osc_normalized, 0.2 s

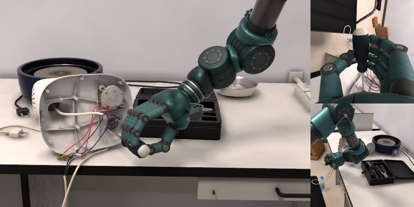R 389 432 87, -41 71 -58, -12 58 80, 24, tips 0 -23 145, 35 19 146, 12 19 146, -12 18 146, -35 16 146. Camera -571 403 510, 94 -1 -33, 0 -100 2

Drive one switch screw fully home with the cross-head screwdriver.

[0.001, -0.001, -0.005, 0.139, 0.059, -0.017, 0.85, 0.000, 0.000, 0.000, 0.000, 0.000, 0.000, 0.000, 0.000, 0.000, 0.000, 0.000, 0.000, 0.000, 0.000, 0.000]
